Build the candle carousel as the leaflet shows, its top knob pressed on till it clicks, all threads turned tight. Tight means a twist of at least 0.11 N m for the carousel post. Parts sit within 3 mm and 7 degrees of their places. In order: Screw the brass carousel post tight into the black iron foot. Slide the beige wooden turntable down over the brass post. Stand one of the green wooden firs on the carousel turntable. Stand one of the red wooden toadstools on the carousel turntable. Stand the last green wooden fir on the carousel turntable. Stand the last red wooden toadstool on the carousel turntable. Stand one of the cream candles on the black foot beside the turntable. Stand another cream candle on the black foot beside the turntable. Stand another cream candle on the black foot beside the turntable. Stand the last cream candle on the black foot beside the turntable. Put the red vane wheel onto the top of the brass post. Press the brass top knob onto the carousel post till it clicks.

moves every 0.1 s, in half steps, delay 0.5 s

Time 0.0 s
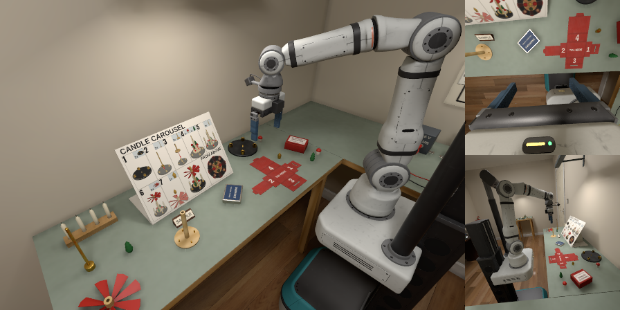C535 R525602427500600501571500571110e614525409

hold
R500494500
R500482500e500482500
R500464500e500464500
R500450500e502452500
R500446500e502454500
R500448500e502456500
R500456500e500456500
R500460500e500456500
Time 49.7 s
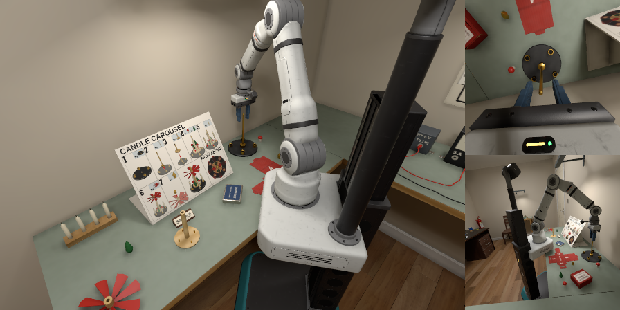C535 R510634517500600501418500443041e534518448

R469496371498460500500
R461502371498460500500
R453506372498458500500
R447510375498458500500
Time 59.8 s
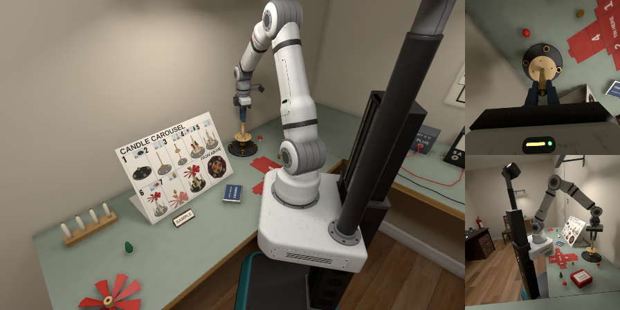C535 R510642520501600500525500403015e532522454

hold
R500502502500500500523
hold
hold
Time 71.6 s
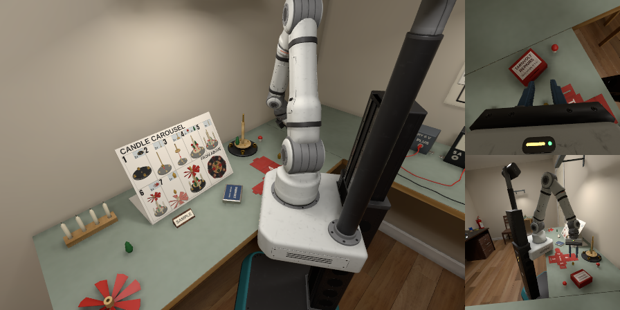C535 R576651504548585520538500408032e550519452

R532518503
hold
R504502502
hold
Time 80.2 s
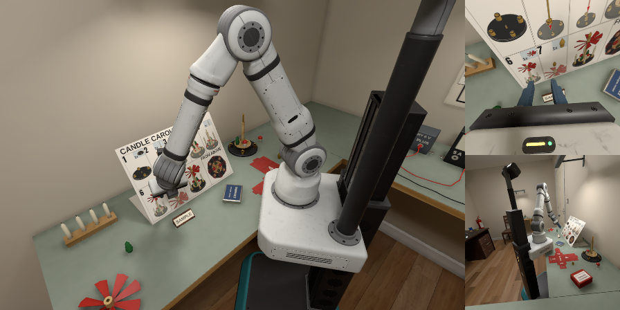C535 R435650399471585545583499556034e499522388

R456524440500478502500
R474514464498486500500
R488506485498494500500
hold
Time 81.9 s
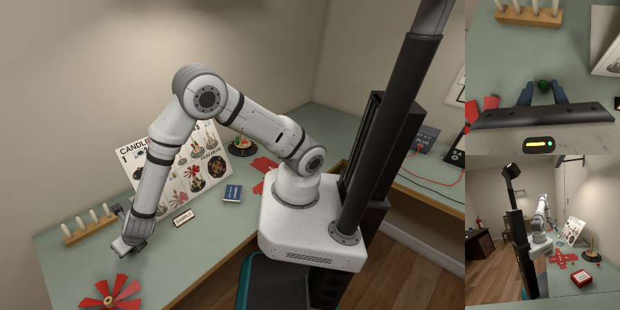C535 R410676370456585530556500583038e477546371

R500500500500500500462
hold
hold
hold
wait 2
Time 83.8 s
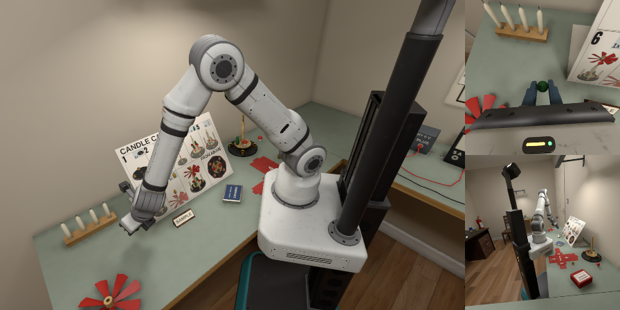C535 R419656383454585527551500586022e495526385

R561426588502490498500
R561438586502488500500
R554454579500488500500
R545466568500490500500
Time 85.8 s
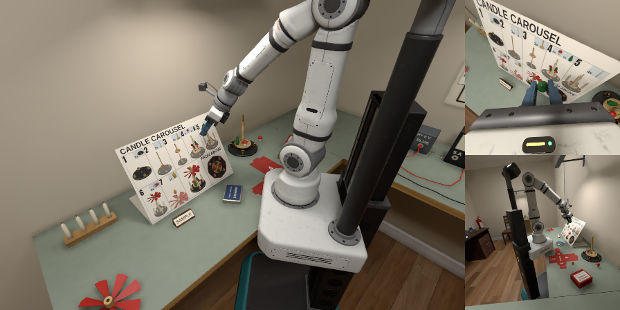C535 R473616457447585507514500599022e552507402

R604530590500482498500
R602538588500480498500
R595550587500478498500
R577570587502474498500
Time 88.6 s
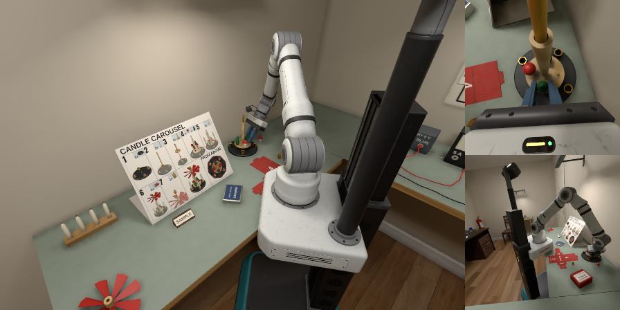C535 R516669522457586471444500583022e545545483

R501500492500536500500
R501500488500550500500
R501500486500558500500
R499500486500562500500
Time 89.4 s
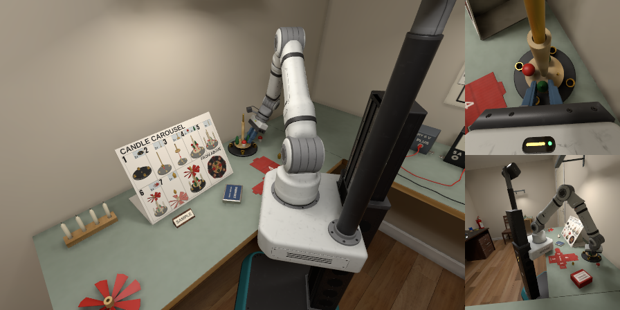C535 R516669520450586487475500597022e547540479

R489498491500558500500
R489500493500554502500
R492500497500542502500
R494500499500528500500
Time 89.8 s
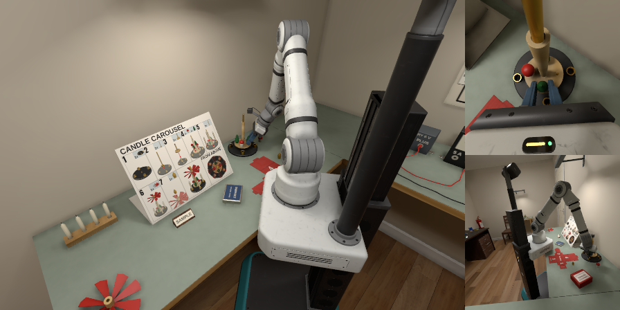C535 R516669517450586511520500598022e547534473

R496500500500514500500
hold
hold
R498500502500498500510
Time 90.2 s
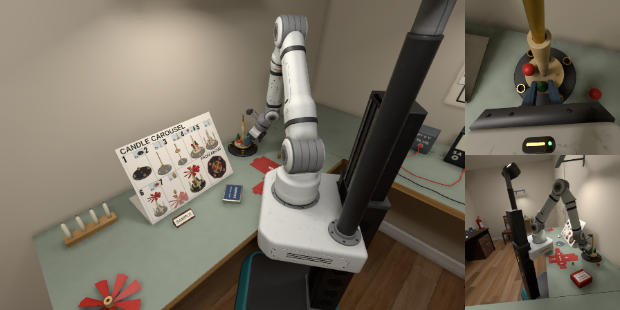C535 R514669515457586528554500584022e543531469

hold
hold
hold
R502496500
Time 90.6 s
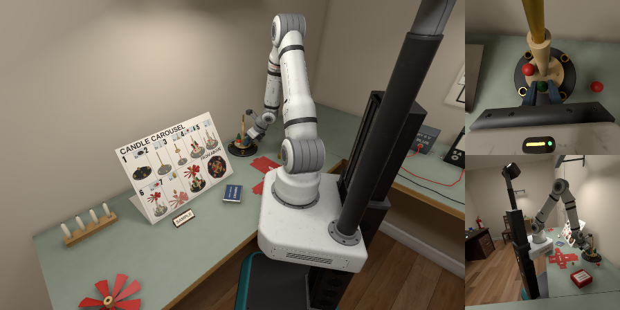C535 R514669515459586530560500580022e542530468

R508484495
R515472492
R525462493500490500500
R534462497498476498500
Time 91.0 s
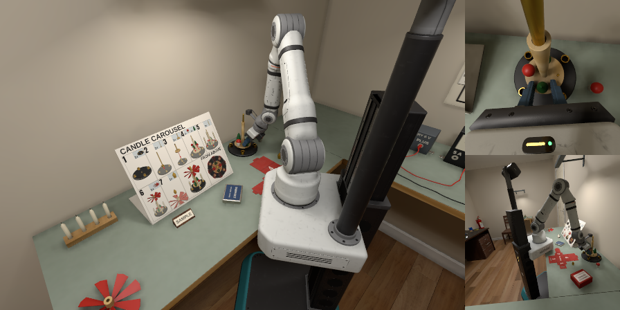C535 R514669515459586530559500581032e542530468

R541468508497460494500
R544480518497450492500
R546494534497442490500
R543506546497438490500
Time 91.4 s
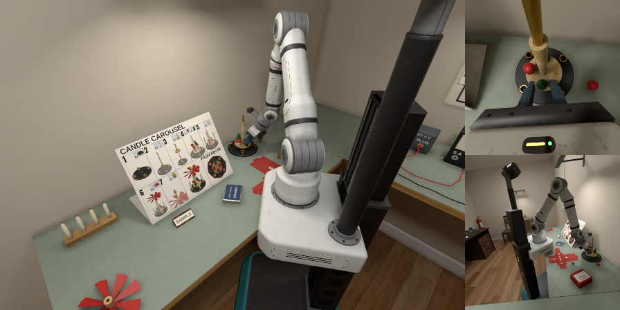C535 R517664514458586529557500582032e544527464

R538516556499436488500
R535522563499436488500
R531524565501438490500
R528524561501444492500
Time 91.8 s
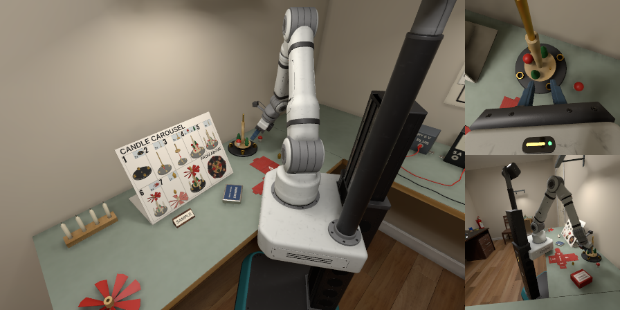C535 R525659517455588513528500596032e551527464

R519518548503458494500
R511512533502472496500
R506506517502486498500
hold
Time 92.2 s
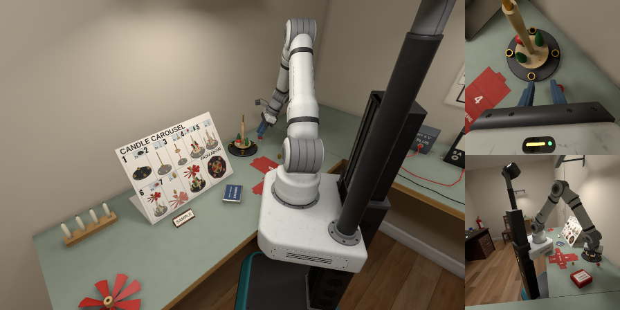C535 R533663530460591493484500599032e553537476

hold
R498500498
hold
hold
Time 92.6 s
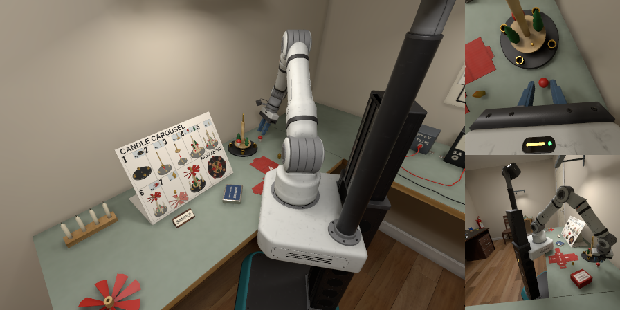C535 R536666538465593485462500592032e553544483

R498512498500500500508
R496526498
R494538497
R494540497
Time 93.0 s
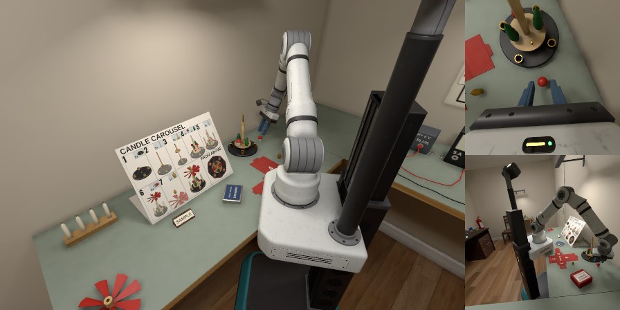C535 R536666538466593486462500592032e553544482

R494538497
R494528499
R496514500
R500504498
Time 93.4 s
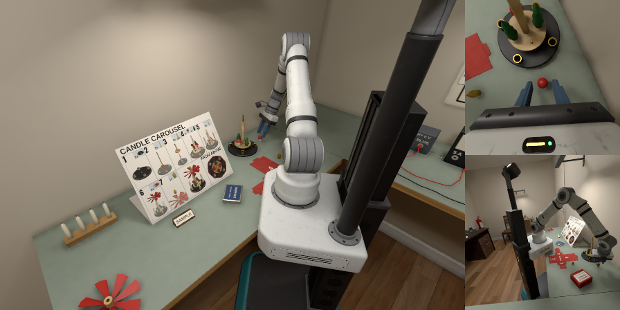C535 R535670537466593486462500592040e553547484

hold
hold
R500500500500500500460
hold
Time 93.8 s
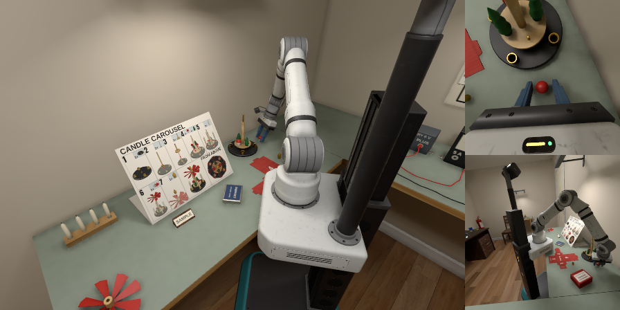C535 R534676537466593486462500592040e552550487

hold
hold
hold
hold
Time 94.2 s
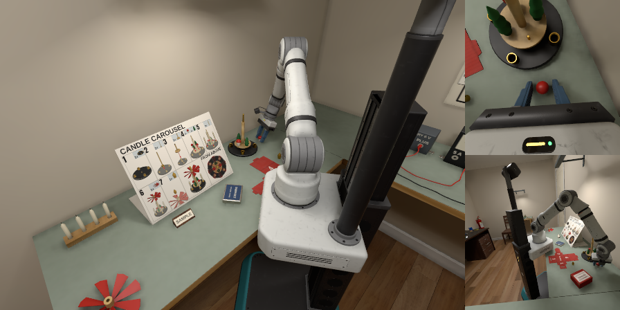C535 R534676537466593486462500592040e552550487

R500496500
R500486502
R498472500
R489464493500494500500
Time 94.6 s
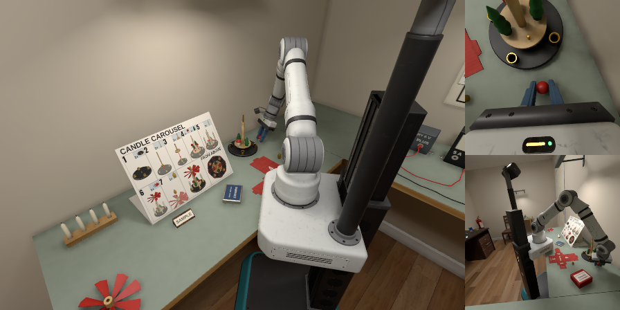C535 R534676537466593486462500592024e552550487

R476464482500486500500
R455466468500474500500
R437470456500464500500
R431472453500460500500
R435474454498462500500
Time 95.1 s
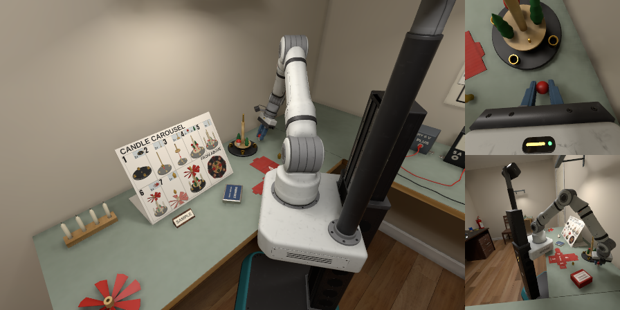C535 R533672536466593485461500592024e552547485

R452480465498470500500
R468486477500480500500
R485492489
hold
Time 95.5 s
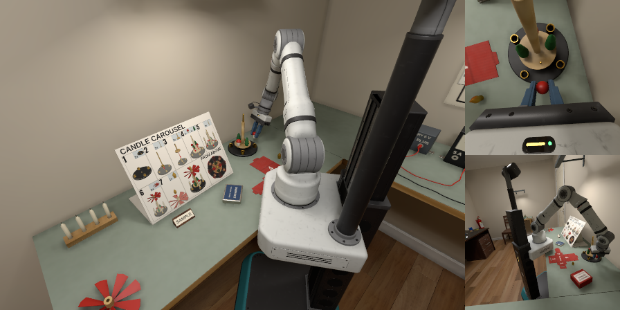C535 R522665529470593479441500581024e544542480

R500500500
hold
R500502500
R500508502
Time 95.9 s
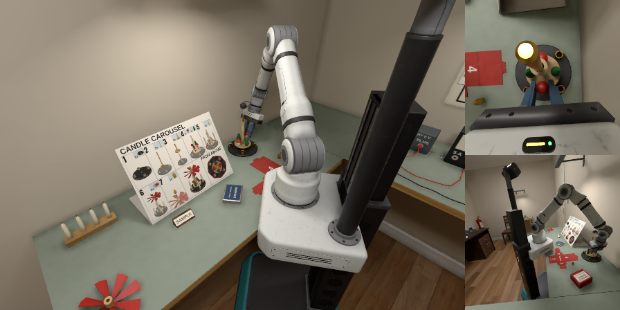C535 R515662524474593474429500571024e539539477

R501516506498500502500
R501520506
R500520502
R500516500
R500516500
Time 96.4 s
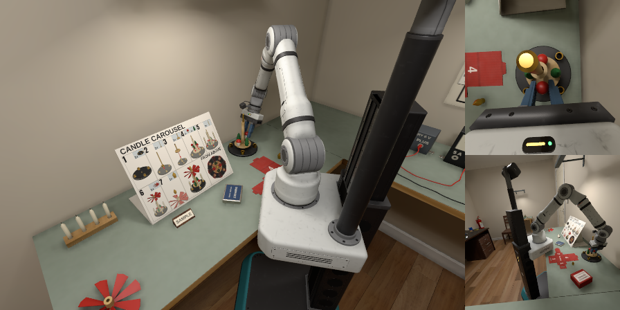C535 R515663524474593474429500571024e539540478

hold
hold
hold
R502502498
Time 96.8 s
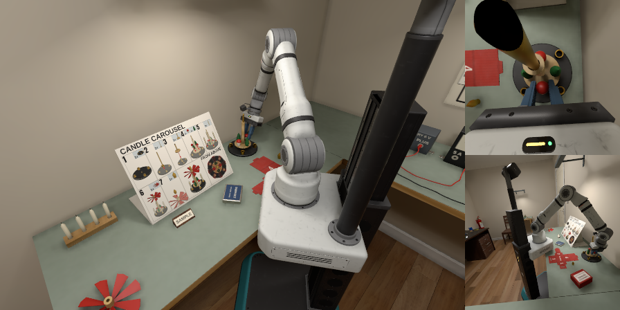C535 R515667524473592473429500571024e539543480

R502500498
hold
hold
R500500500500500500510
hold
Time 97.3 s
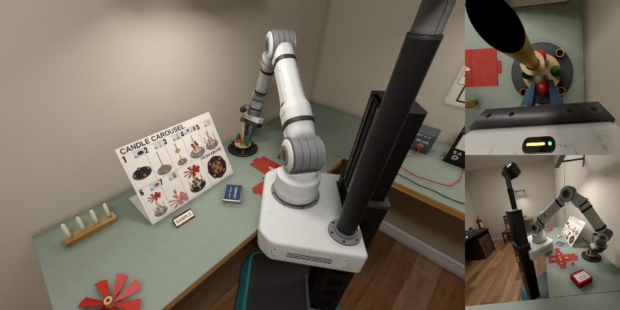C535 R515668524473592473429500571024e539543481

hold
hold
R502496500
R506482503
R511466507
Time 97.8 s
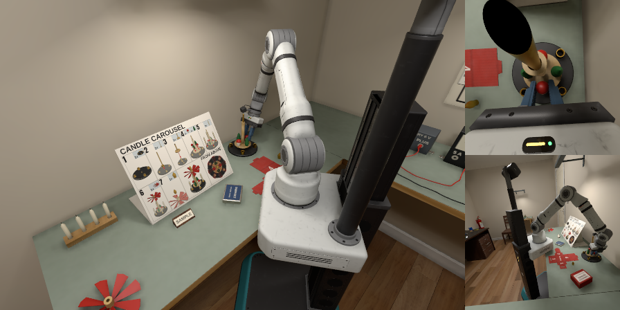C535 R515668524473592473429500571024e539543481

R522452504
R531448493
R537450466500498500500
R536460436502498498500
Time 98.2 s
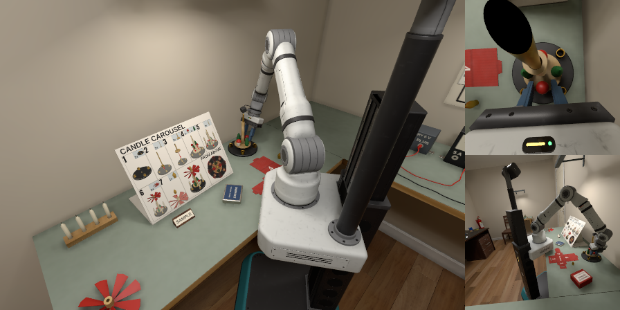C535 R515667524473592473429500571034e539542480

R535468406502496498500
R529474386504496496500
R505482377504494496500
R477488374504494496500
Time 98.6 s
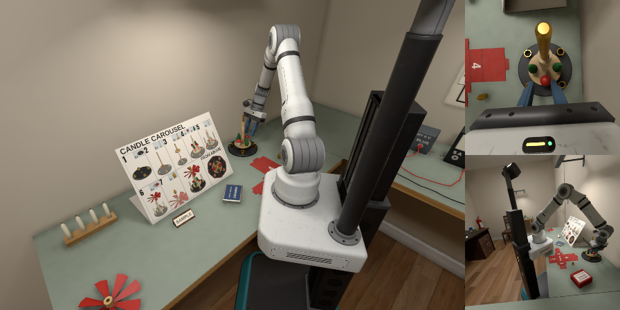C535 R520658524473592473429500571034e543536474

R447492379504492496500
R430494389503492494500
R415498396503492494500
R408500403504492496500
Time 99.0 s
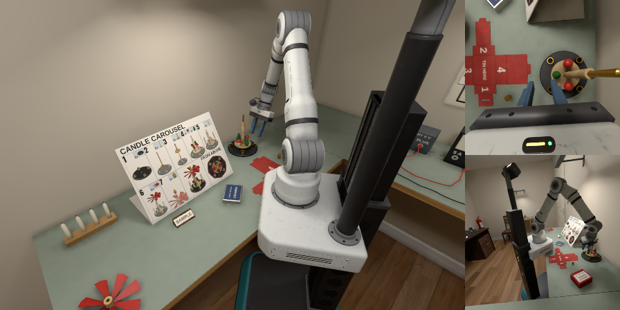C535 R526652504475594475428499569034e545523459

R402500407506492497500
R400500410506494497500
R398502410504494498500
R397502412504494496500
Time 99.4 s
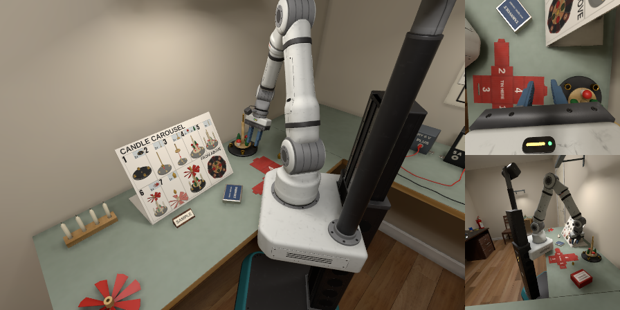C535 R515650480480595477424500565034e538516444

R397502412504492496500
R396500410506492497500
R396500410506494497500
R396500410504494498500
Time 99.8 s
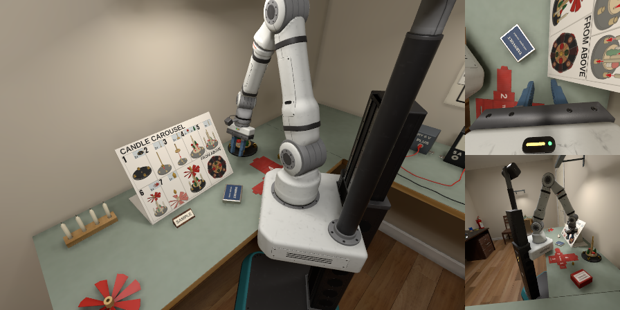C535 R496651461484597480421500561034e529513433

R396502410504492498500
R396502410504492498500
R396502410506494497500
R396502410506494497500
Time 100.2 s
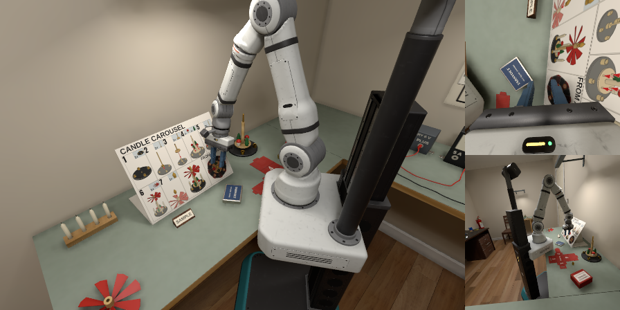C535 R476651443489598483418500557034e519514425

R396502410506492497500
R396502410504492498500
R396502410504494498500
R396502410506494497500
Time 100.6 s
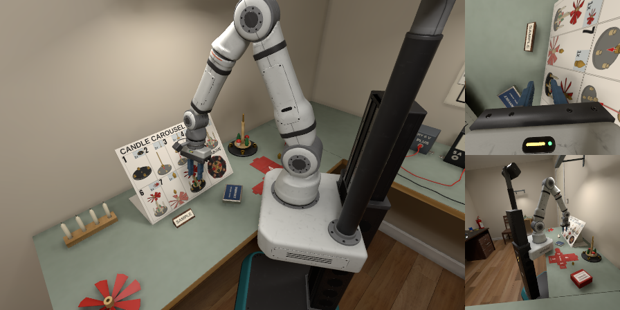C535 R455651426492599486415500553034e507517416

R395502412506492497500
R391502421506492497500
R385502435506494497500
R377500452506494497500
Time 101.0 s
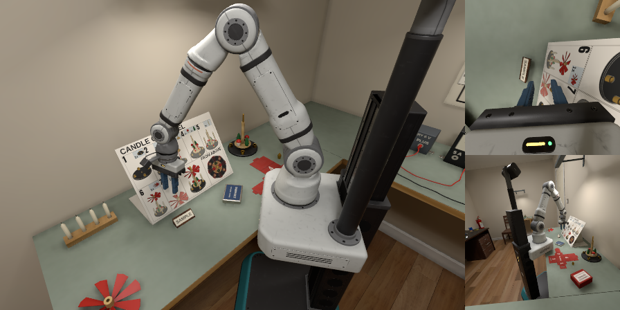C535 R435652408495599490412500548034e495523407

R371498477504492500500
R372496503504492500500
R384494526504496500500
R399494538504498500500
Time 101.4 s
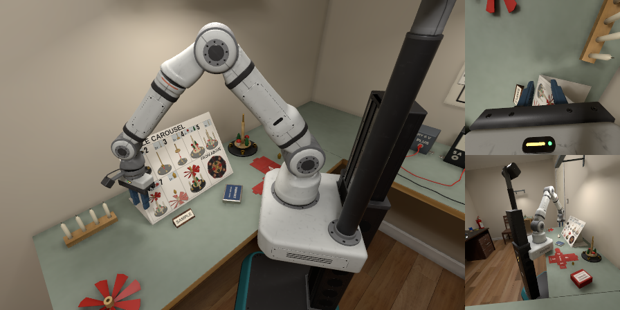C535 R413652391498600495410500544034e482534398

R427496538502498500500
R455496529
R480498516500498502500
hold
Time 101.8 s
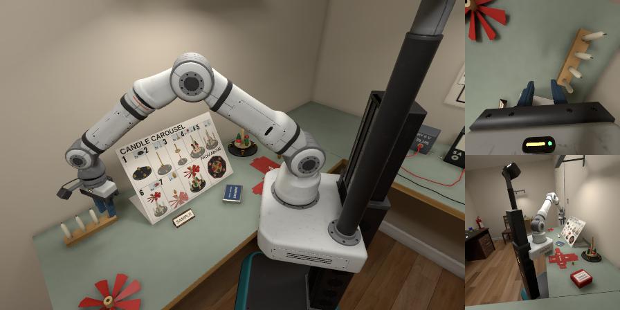C535 R387651388500600499408501539034e467551396

hold
R500498500
R500502500500500500495
R500516500
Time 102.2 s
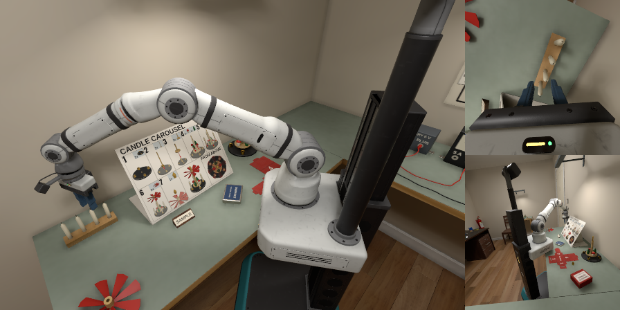C535 R374651394501600500408501539034e461562399

R500538500
R500560500
R500570502
R500560502
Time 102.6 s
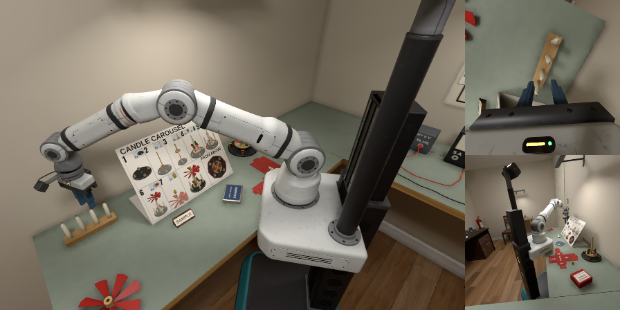C535 R373651395500600500408500538034e461562399

R500542500
R500520500
hold
hold
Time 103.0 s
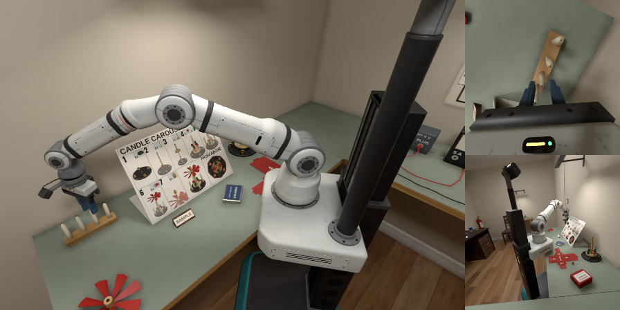C535 R373661395500600500407500538029e458567399

hold
hold
R500500500500500500481
hold
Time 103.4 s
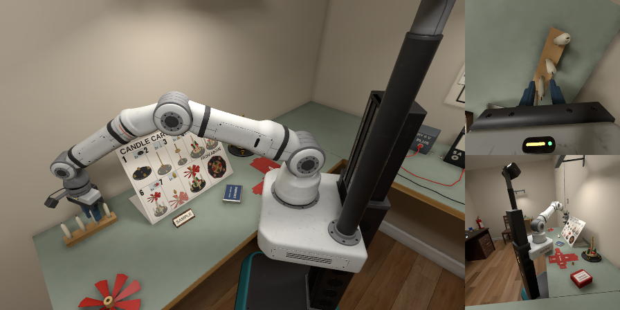C535 R373667395500600500407500538029e457570399

hold
hold
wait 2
R500496500
R500480500500500500497
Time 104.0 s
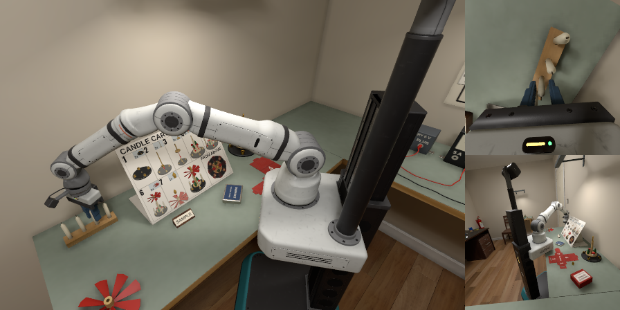C535 R373667395500600500407500538017e457570399

R502462498
R512444495
R527436489
R556436478
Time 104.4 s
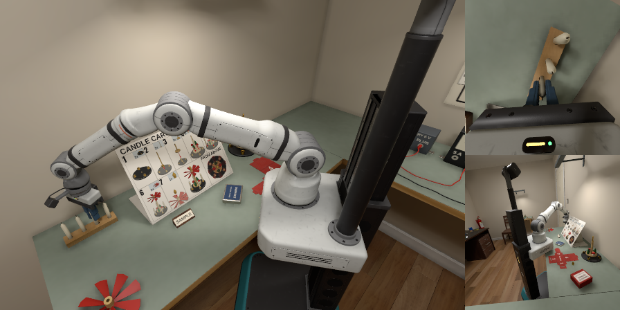C535 R373667395500600500407500538012e457570399

R585444467
R607448467
R618452478
R625460503
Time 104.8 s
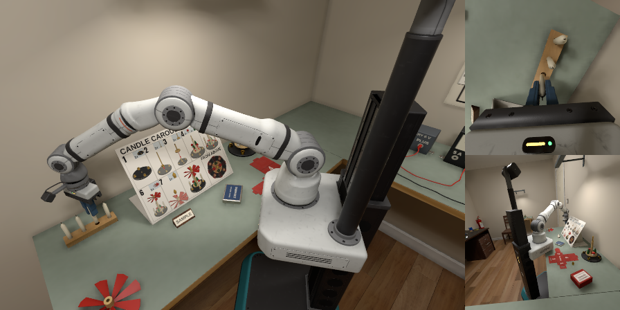C535 R375657394500600500407500538012e461562399

R628468529
R624478552
R619484566
R612492577
